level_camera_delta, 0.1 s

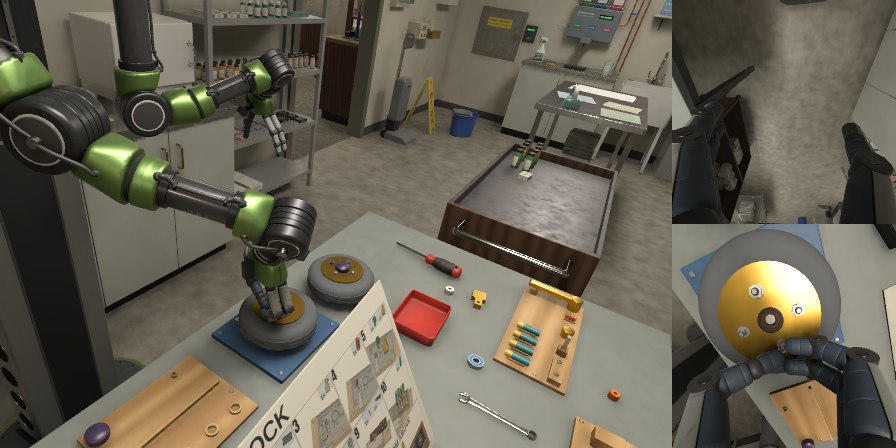R -62 570 621, 6 100 0, 63 -4 -77, 0, tips 0 -9 128, 12 10 131, -12 6 129. L -162 454 1223, 9 99 10, -79 1 61, 126, tips 0 75 145, 12 -74 147, -12 -74 147. Base. Camera 648, 6 50 86, 99 -12 0

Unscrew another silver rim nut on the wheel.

R504500499496428496500t500503498i500495498m500499499 L501500500 B500500500
